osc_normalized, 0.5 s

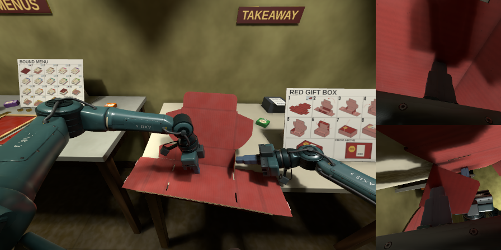R 515 -57 52, 3 92 -39, -100 3 -2, 0. L 451 92 17, 6 -24 -97, 99 17 1, 0. Base. Head 17 34. Camera 112 25 454, 80 24 -56, 29 -96 0

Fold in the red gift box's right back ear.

[0.049, 0.326, -0.140, 0.010, -0.006, 0.000, 1.00, 0.000, 0.000, 0.000, 0.000, 0.000, 0.000, 1.00, 0.000, 0.000, 0.000, 0.000, 0.000]
